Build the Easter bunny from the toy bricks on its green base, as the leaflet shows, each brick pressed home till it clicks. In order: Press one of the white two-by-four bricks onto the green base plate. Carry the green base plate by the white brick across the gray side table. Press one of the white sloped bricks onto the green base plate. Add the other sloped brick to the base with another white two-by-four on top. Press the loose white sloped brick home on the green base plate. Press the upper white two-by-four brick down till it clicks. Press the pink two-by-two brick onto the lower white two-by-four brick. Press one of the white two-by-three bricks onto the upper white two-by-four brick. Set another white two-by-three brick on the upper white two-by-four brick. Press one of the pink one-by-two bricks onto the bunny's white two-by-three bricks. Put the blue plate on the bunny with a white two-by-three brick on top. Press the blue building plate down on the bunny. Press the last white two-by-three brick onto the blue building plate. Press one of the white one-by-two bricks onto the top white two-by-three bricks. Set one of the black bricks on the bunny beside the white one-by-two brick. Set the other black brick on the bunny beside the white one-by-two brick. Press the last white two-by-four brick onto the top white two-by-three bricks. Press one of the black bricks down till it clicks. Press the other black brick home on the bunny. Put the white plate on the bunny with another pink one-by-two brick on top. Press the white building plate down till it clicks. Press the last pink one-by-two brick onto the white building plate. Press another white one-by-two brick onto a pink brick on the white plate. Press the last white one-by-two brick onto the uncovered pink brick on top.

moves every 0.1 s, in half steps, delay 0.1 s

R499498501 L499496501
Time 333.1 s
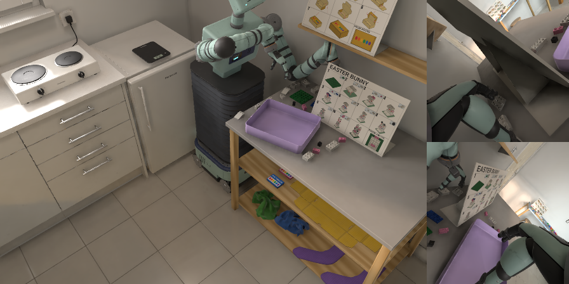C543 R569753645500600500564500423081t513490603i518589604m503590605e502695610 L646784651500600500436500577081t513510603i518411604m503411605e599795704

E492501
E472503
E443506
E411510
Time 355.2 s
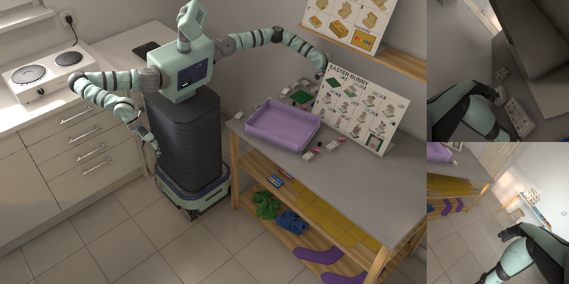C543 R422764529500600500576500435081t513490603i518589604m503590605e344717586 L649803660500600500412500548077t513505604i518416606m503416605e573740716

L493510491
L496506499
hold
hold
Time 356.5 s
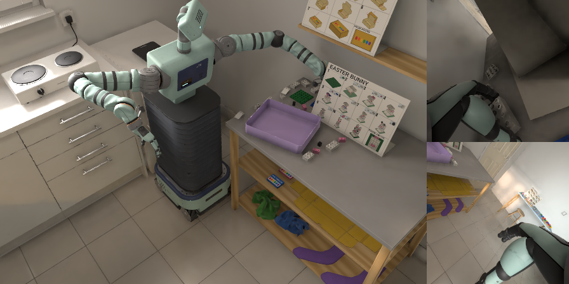C543 R422764529500600500576500435081t513490603i518589604m503590605e344717586 L648812658500600500413500549077t513505604i518416606m503416605e573746714

hold
L498496502498502500500t500495500i500504500m500505500
hold
L498498500500500500500t500495500i500504500m500505500
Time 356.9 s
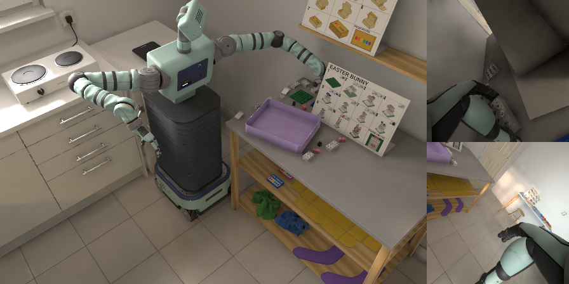C543 R422764529500600500576500435081t513490603i518589604m503590605e344717586 L648813658500600500413500549074t513504605i518417606m503417605e573746714

L498498500500498500500t500495500i500504500m500505500
Lt500495500i500504500m500505500
Lt500495500i500504500m500505500
Lt499500500i500504500m499500500
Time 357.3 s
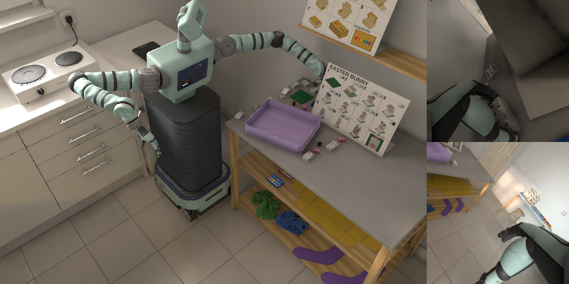C543 R422764529500600500576500435081t513490603i518589604m503590605e344717586 L648813658500600500413500549062t513498605i518423606m504423605e573746714

Lt500496500i500501500m500501500
Lt500491500i500503500m500502500
Lt501487500i500505500m500504500
L498494500
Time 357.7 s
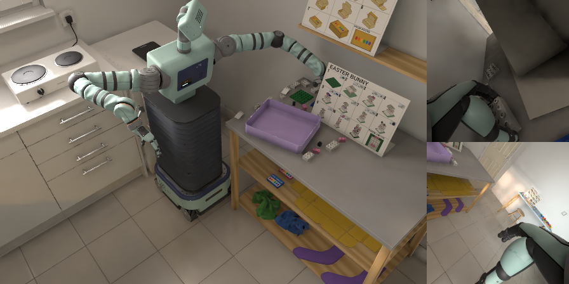C543 R422764529500600500576500435081t513490603i518589604m503590605e344717586 L648813658500600500413500549061t513497604i518424605m503424605e573746714

L496484501t500488500i500507501m500506500
L492474503500504498500
L476464512500514500500
L455460523500524500500
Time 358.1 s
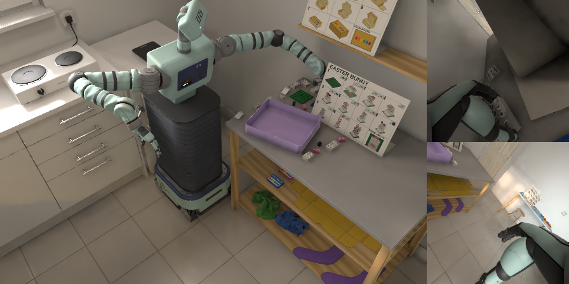C543 R422764529500600500576500435081t513490603i518589604m503590605e344717586 L647810658500600500413500550060t513496604i518424606m503424605e573744715

L431468537500536500500
L408480547500544500500
L397486551500538500500
L395490551500526502500
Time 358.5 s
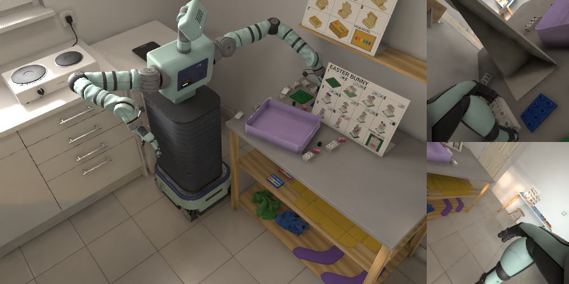C543 R422764529500600500576500435081t513490603i518589604m503590605e344717586 L633804666501600500429501570059t513496605i518424606m503424606e567730727

L408498543
L426504534500504502500
L453508524
L478508514
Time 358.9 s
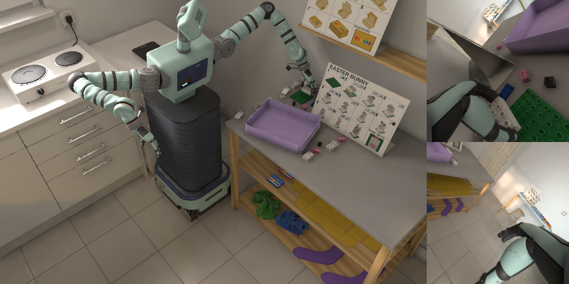C543 R422764529500600500576500435081t513490603i518589604m503590605e344717586 L613804676502600500437501578059t513496605i518424606m503424606e558711730

L491504508
hold
hold
hold
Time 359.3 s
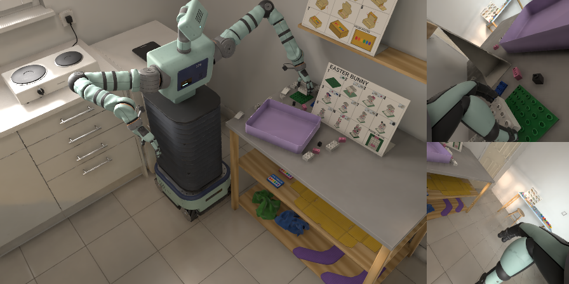C543 R422764529500600500576500435081t513490603i518589604m503590605e344717586 L611805677501600500438501578059t513496605i518424606m503424606e558710731

L498504500
L498510502
L500514502
L498518502498500500500
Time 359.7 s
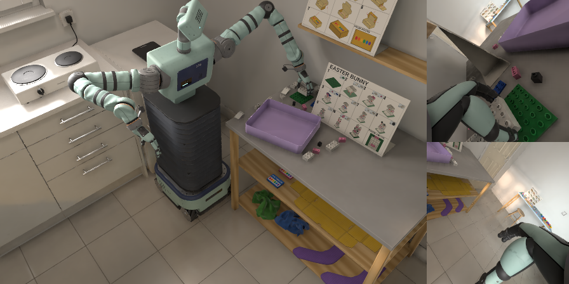C543 R422764529500600500576500435081t513490603i518589604m503590605e344717586 L611807677501600500438501578059t513496605i518424606m503424606e558711731

L498514502498500498500
L498508502
hold
L498500502
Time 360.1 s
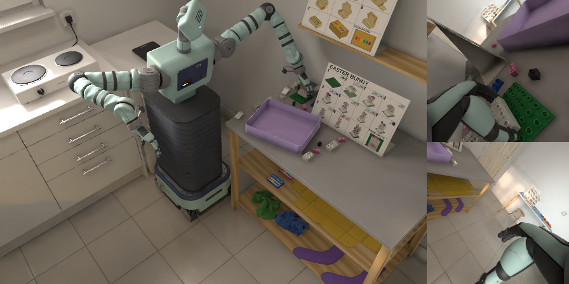C543 R422764529500600500576500435081t513490603i518589604m503590605e344717586 L611810677501600499438502578059t513496604i518424606m503424606e559714731

hold
hold
Lt501491500i499505500m501504500
L498500500t500497500i500502500m500501500
Lt500501500i500499500m500499500
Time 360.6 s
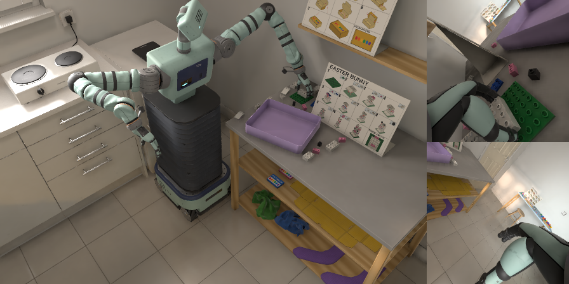C543 R422764529500600500576500435081t513490603i518589604m503590605e344717586 L611810677501600499438502578060t513496604i517424606m504424606e560714731

L498496502t500501500i500498500
L498472502t500501500i500498500m500498500
L495452507t500502500i500498500m500497500
L475462536502500502500t500504500i500497500m500496500
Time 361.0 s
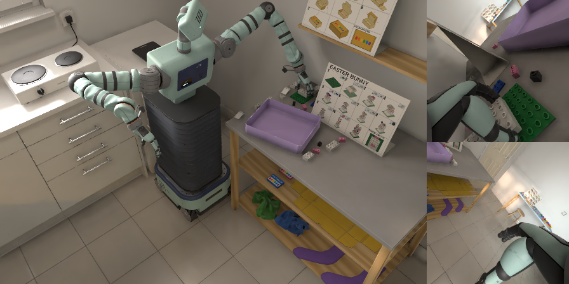C543 R423764529500600500576500435081t513490603i518589604m503590605e344717586 L611807677501600499438502578064t512498604i517422606m503422606e559713731

L461486561t500505500
L470506543
L488518516
L499528504
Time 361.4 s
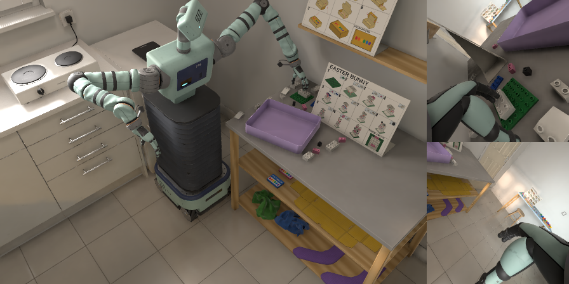C543 R422764529500600500576500435081t513490603i518589604m503590605e344717586 L605805686501600500438501578072t512503604i518419606m503419606e552709736

L500532500500500502500
L498532502i500499499m500499500
L501534504
hold
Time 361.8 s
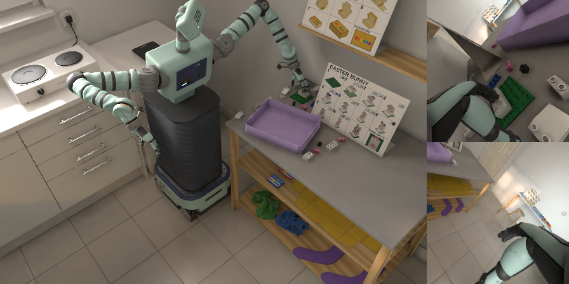C543 R421764529500600500576500435081t513490603i518589604m503590605e345717586 L604808686502600498437503578072t512503604i516419605m502419604e554712737

L503528506i502499500
L503516506m502498501e505502495
L503500506i503498501m502498502e500496498
L503482504i503498501
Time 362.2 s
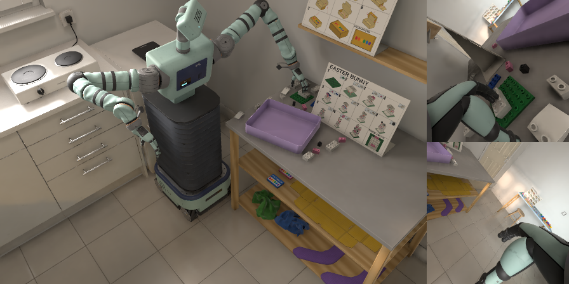C543 R422764529500600500576500435081t513490603i518589604m503590605e345717585 L605808686502600498437503578072t512503604i517419605m503419604e553713738

L501470506
L497474507
L496486503i499501500m499501499
hold
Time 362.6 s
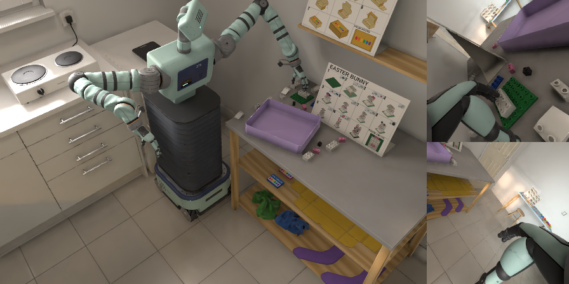C543 R422764529500600500576500435081t513490603i518589604m503590605e344717586 L605804686500600500438500578074t512503604i519417605m504417606e551710738

hold
R500498500
hold
L499492496t500494500i500505500m500506500
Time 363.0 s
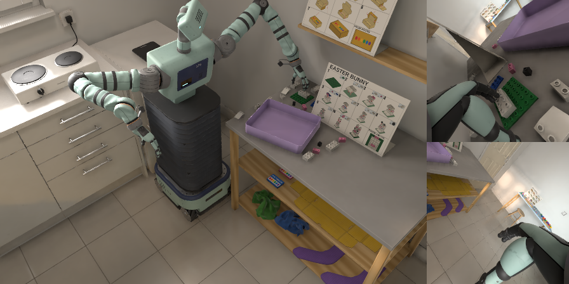C543 R422764528500600500576500435081t513490603i518589604m503590605e344717586 L605804686500600500438500578073t512503604i518418605m503418605e551710738

L502484488t500488500i500511500m500511500
L511476466500496500500t500488500i500511500m500512500
L522470434500492500500t500497500i500501500m500501500e528488461
L526474409500492500500t501493500i500504500m500502500
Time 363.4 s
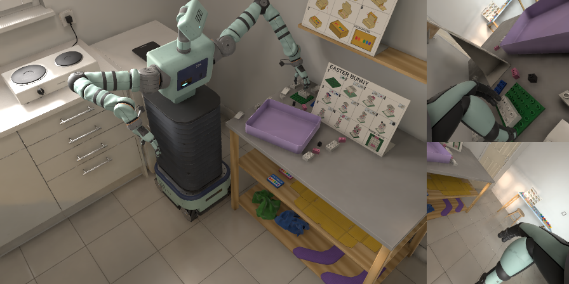C543 R422764529500600500576500435081t513490603i518589604m503590605e344717586 L607800680500600500436500577051t512493604i518429606m503429605e552708735

L530476398500492500500t500501500i500499500m501500500
L529476412498490498500t500496500i500503500m500503500
L521480442497492496500t500499500
L511486468498496498500t500497500m500501500
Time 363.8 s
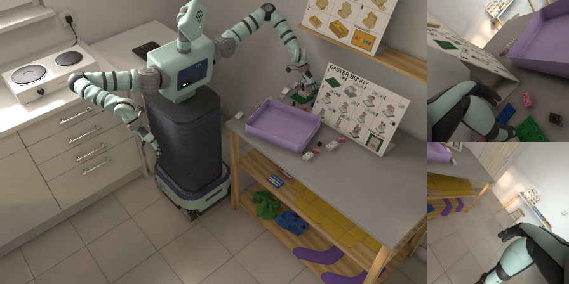C543 R422764528500600500576500435081t513490603i518589604m503590605e344717586 L613796660500600501431499573048t513490605i518430606m504430605e560714730

L504492487t500493500i500504500m500502500
Lt500501500i500501500m500501500
hold
hold
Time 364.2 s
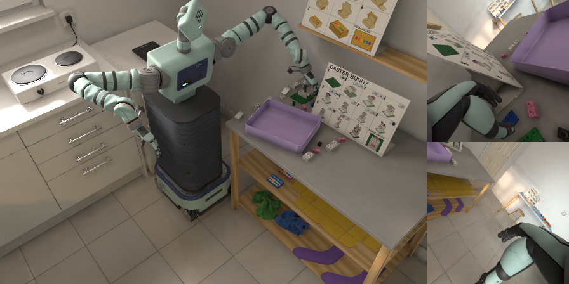C543 R422764529500600500576500435081t513490603i518589604m503590605e344717586 L614795657500600500430500572043t513487605i518432606m504431605e562718729

hold
hold
B501495506
B502487517
B504478529
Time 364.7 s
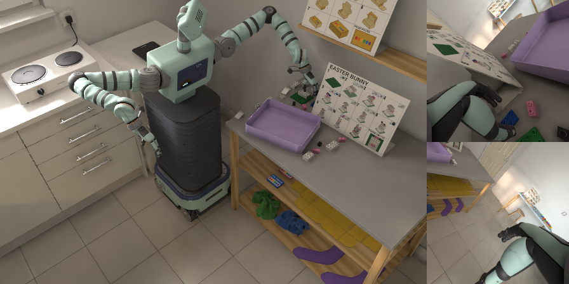C543 R423764528500600500577500436081t513490603i518589604m503590605e344717584 L614796658500600500430500571046t513490605i518432606m504431605e561718729

B506469539
B507460549
B509454557
B511449565
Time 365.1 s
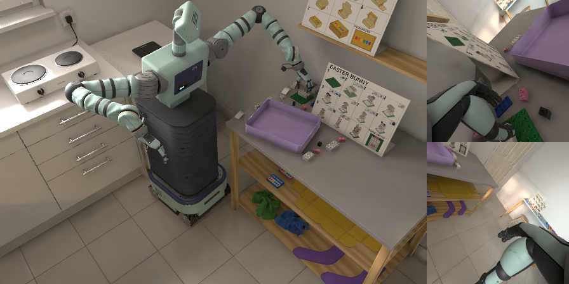C543 R431764516500600500584500445081t513490603i518589604m503590605e347717563 L605795667500600500422500563046t513490605i518432606m504431605e545718733

B512445570
B512442573
B513442575
B513442575
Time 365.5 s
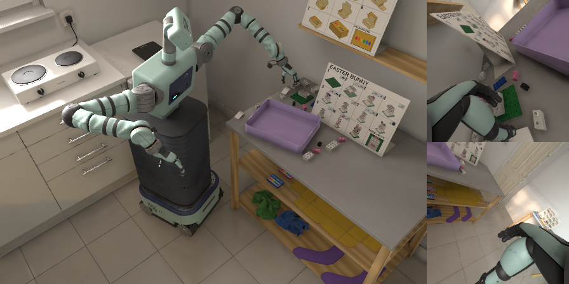C543 R449764497500600500593500465081t513490603i518589604m503590605e357717525 L587796682500600500410500545046t513490605i518432606m504431605e514718733

B512443572
B511446568
B510451562
B509458554
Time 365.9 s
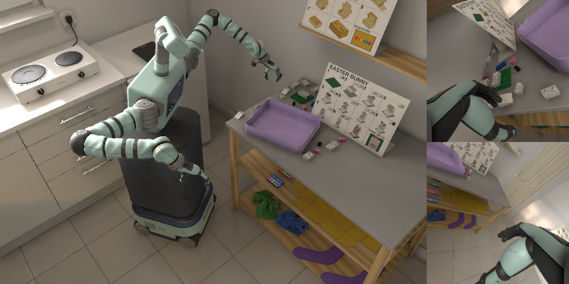C543 R472764481500600500599500486081t513490603i518589604m503590605e376717488 L565795692500600500403500523046t513490605i518432606m504431605e483718726

B507465545
B505472535
B503481524
B502491512
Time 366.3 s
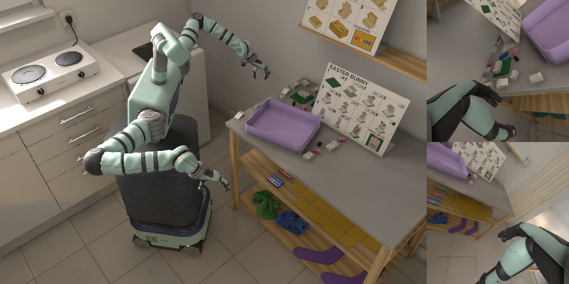C543 R489765474500600500600500501081t513490603i518589604m503590605e393717468 L551795697500600500400500509046t513490605i518432606m504431605e464718718

B502496504
B505493505
B511487511
B517481517
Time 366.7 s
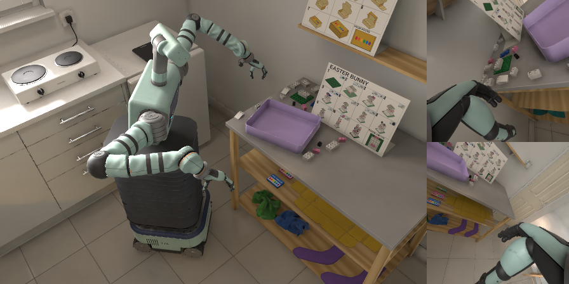C543 R493764474500600500600500504081t513490603i518589604m503590605e397717463 L548796698500600499400500506046t513490605i518432606m504431605e461718716

B522475522
B526469527
B531463532
B535459536
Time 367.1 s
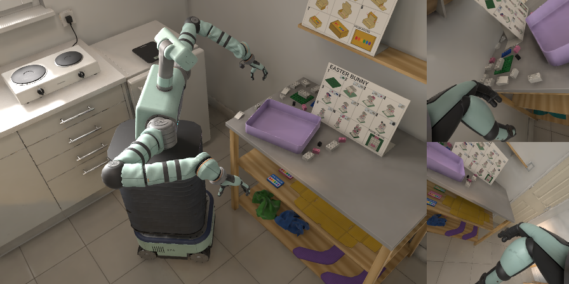C543 R509764467500600500599500510081t513490603i518589604m503590605e414717450 L549795694500600500400500500046t513490605i518432606m504431605e461718707

B538456539
B541453542
B544451544
B545449545
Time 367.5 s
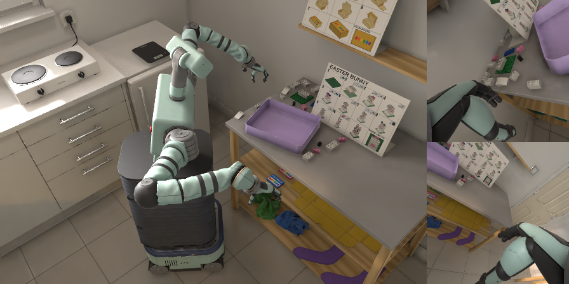C543 R537764458500600500597500522081t513490603i518589604m503590605e445717430 L550795688500600500401500487046t513490605i518432606m504431605e461718690

B545449545
B545449545
B544450545
B542452543
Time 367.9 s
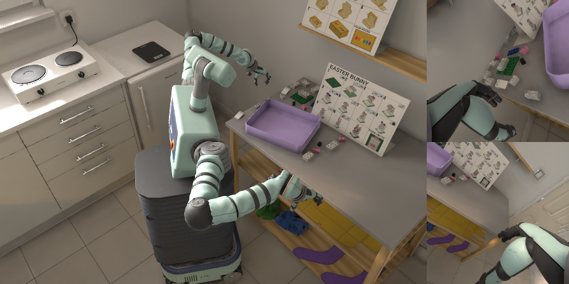C543 R573764452500600500593500536081t513490603i518589604m503590605e485717411 L553795681500600500404500474046t513490605i518432606m504431605e464718671

B539455540
B536458537
B533462534
B528467529
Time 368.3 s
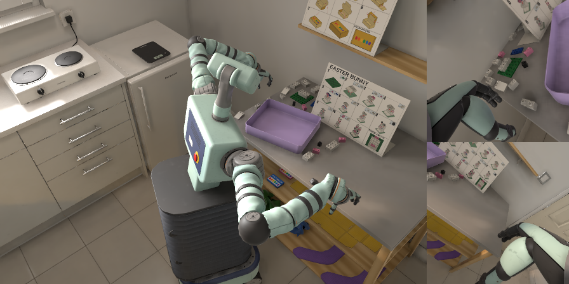C543 R605765450500600500588500547081t513490603i518589604m503590605e522717399 L555795676500600500408500462046t513490605i518432606m504431605e469718654

B523472524
B519478519
B514484514
B507491508
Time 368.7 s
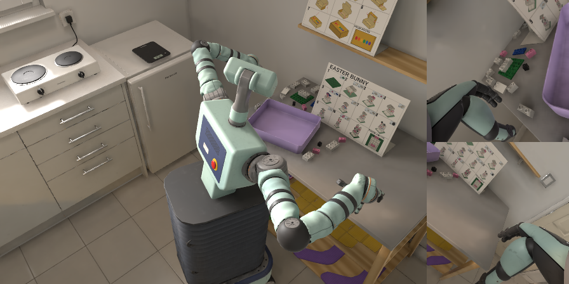C543 R624765452500600500584500554081t513490603i518589604m503590605e546717394 L558795672500600500411500455046t513490605i518432606m504431605e473718645

hold
hold
L494498501
hold
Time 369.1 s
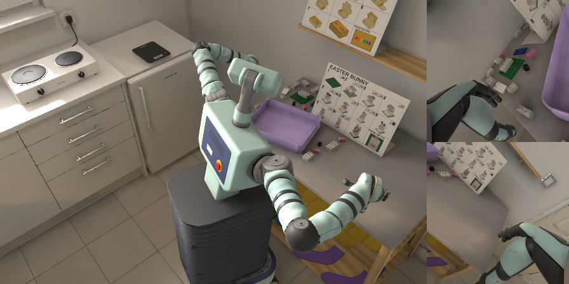C543 R627764452500600500583500555081t513490603i518589604m503590605e550717394 L557795672500600500412500453046t513490605i518432606m504431605e474718643

hold
hold
hold
hold
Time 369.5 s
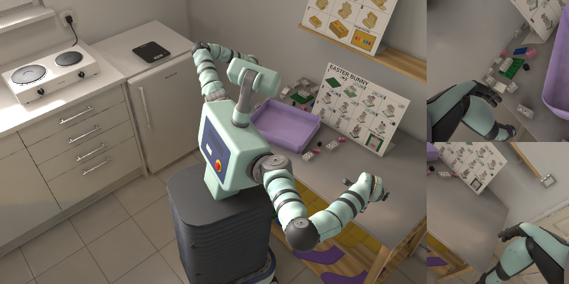C543 R628764452500600500583500555081t513490603i518589604m503590605e551717394 L558795672500600500412500453046t513490605i518432606m504431605e474718643

hold
hold
L513500500500498500500
L535502503500496500500
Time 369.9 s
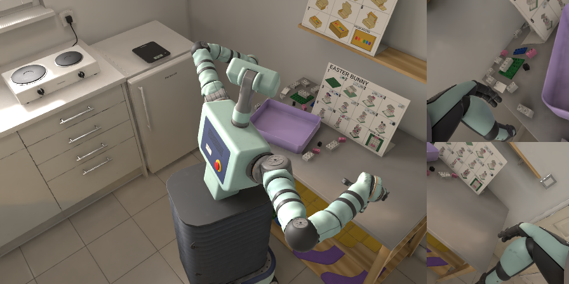C543 R627764453500600500583500555081t513490603i518589604m503590605e550717394 L557795672500600500412500453046t513490605i518432606m504431605e474718643

L562506506500494500500
L588510509500492500500
L605514512502488499500
L614514512502488499500
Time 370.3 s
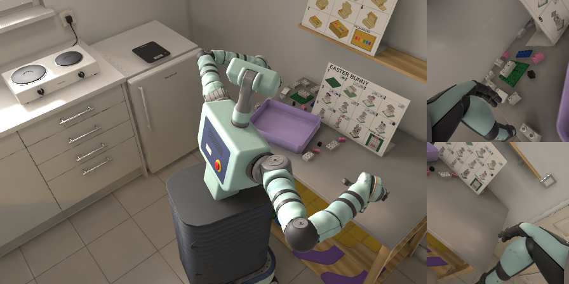C543 R627764452500600500583500555081t513490603i518589604m503590605e550717394 L571797673500600499414499449046t513490605i518432606m503431605e481734648

L618512511502488499500
L615512510502488499500
L605514508504488498500
L590514508504490498500
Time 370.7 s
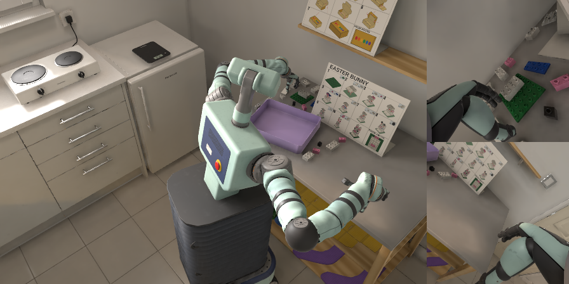C543 R627764453500600500583500555081t513490603i518589604m503590605e550717394 L597801676499600498419498442046t513490605i518432606m503431605e505752648

L561512507504494498500
L532508503504496498500
L513502500
hold
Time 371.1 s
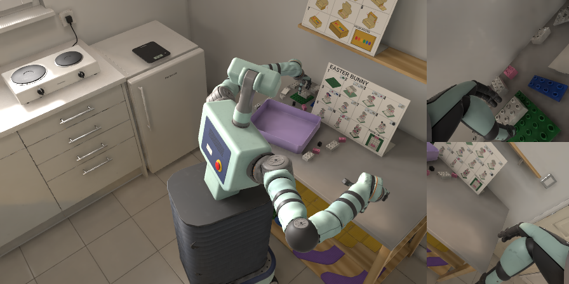C543 R627764452500600500583500555081t513490603i518589604m503590605e550717394 L611805677499600499422499437046t513490605i518432606m503431605e521756643

hold
hold
hold
L498504501
L497510504
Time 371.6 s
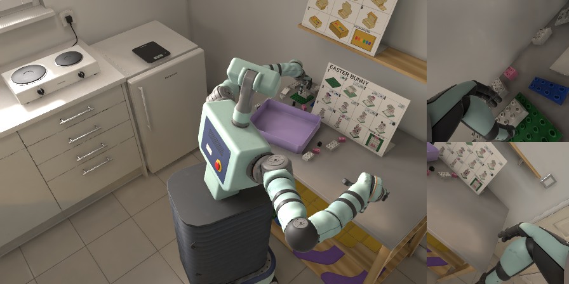C543 R627764452500600500583500555081t513490603i518589604m503590605e550717394 L612805677500600500422500437046t513490605i518432606m503431605e522757643

L497516504
L499522503
L498520501
L497512499
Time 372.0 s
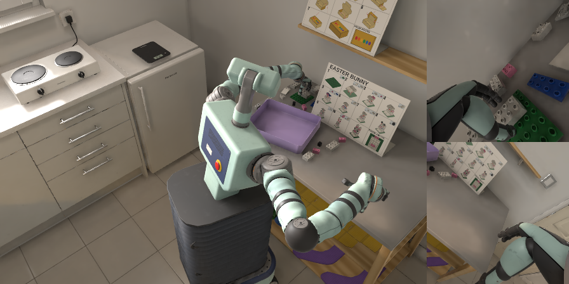C543 R627764452500600500583500555081t513490603i518589604m503590605e550717394 L612809678500600500422500437046t513490605i518432606m503431605e523759642

L497504499
hold
hold
Lt500497500i500503500m500503500
Lt500495500i500505500m500505500
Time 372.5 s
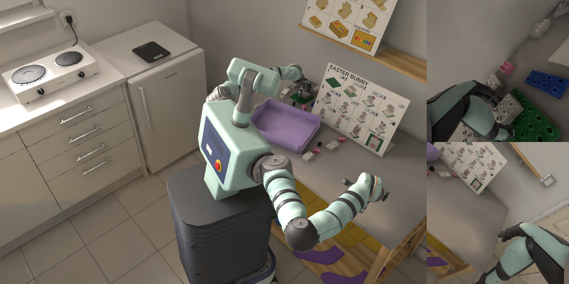C543 R627764452500600500583500555081t513490603i518589604m503590605e550717394 L612811678500600500422500437046t513490605i518432606m503431605e523760641

Lm500505500
Lt500496500i500506500m500505500
Lt500496500i500506500m500505500
Lt500496500i500506500m500505500
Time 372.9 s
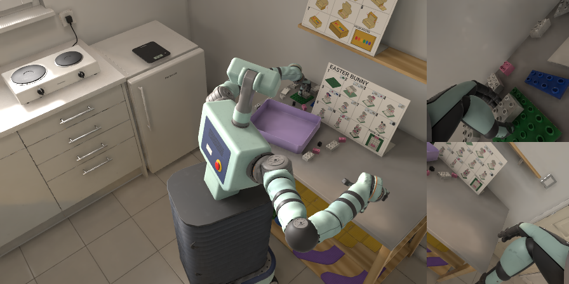C543 R627764452500600500583500555081t513490603i518589604m503590605e550717394 L612811678500600500422500437035t513485605i518438606m504438605e523760641

Lt500496500i500507500m500505500
Lt500501500i500502500m500505500
Lt500499500i500503499m500501500
Lt501488498i499508498m500502499
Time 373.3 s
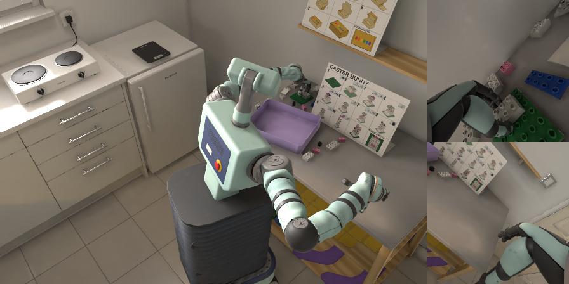C543 R627764452500600500583500555081t513490603i518589604m503590605e550717394 L612811678500600500422500437030t513485605i518442606m504443606e523760641

Lt502477494i499514496m500505498
Lt502471491i499518494m500508497
hold
L497492499t503472491i499520493m500509497
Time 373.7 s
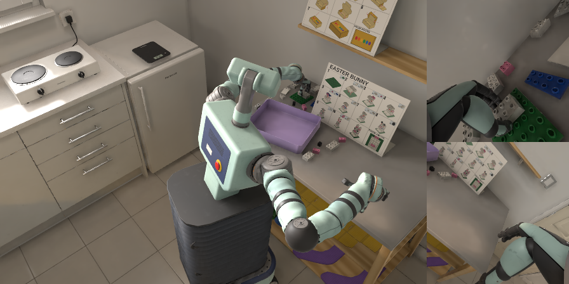C543 R627764452500600500583500555081t513490603i518589604m503590605e550717394 L612811678500600500422500437026t513482604i518443606m503443605e523760641

L497480499
L499462498
L499440498
L498426496e498464510
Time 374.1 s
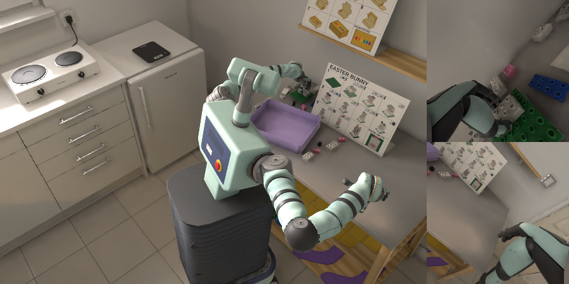C543 R627764452500600500583500555081t513490603i518589604m503590605e550717394 L612806678500600500422500437026t512482605i517444606m503443605e522758642

L491422491500502500500
L482430475
L467452449500502500500
L453472425498504501500
